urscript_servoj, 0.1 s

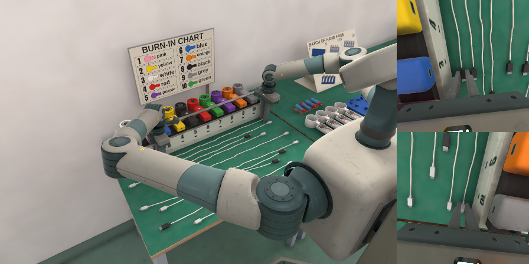R joints 94 38 -112 80 -84 70 -52, 707 -296 815, 4 0 -100, 100 4 4, 12. L joints 89 39 -103 80 -89 76 -47, 699 291 814, 1 0 -100, -100 -3 -1, 16. Torso joints 649. Base. Camera -161 535 1657, 70 -35 -62, -49 -87 -5
servoj([1.6460, 0.6610, -1.9565, 1.3921, -1.4721, 1.2163, -0.9014]) # right
rq_move(231) # right
servoj([1.5545, 0.6772, -1.7909, 1.3977, -1.5486, 1.3316, -0.8232]) # left
rq_move(223) # left
set_torso([0.649])
set_base([0.000, 0.000, 0.0000])

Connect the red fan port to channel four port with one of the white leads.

servoj([1.6627, 0.6656, -1.9530, 1.4066, -1.4669, 1.2307, -0.8944]) # right
rq_move(255) # right
servoj([1.5700, 0.6817, -1.7870, 1.4133, -1.5426, 1.3464, -0.8140]) # left
rq_move(255) # left
set_base([0.000, 0.000, -0.0002])
